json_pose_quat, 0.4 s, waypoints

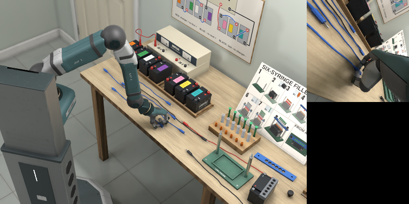R 252 -484 777, -20 -23 -95, 69 -72 3, 1, tips 18 35 105, 19 57 107, 7 43 66. Base. Camera -1095 -720 2226, 71 15 -68, 22 -98 2
{"arm": {"position": [0.252, -0.484, 0.777], "rotation": [0.071, 0.918, 0.366, -0.137], "gripper": 0.001, "thumb": [0.018, 0.035, 0.105], "index": [0.019, 0.057, 0.107], "middle": [0.007, 0.043, 0.066]}, "base": [0.000, 0.000, 0.000]}

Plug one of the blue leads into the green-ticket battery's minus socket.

{"arm": {"position": [0.251, -0.486, 0.777], "rotation": [0.135, 0.852, 0.452, -0.225], "gripper": 0.000, "thumb": [0.018, 0.039, 0.104], "index": [0.019, 0.053, 0.105], "middle": [0.007, 0.044, 0.063]}}
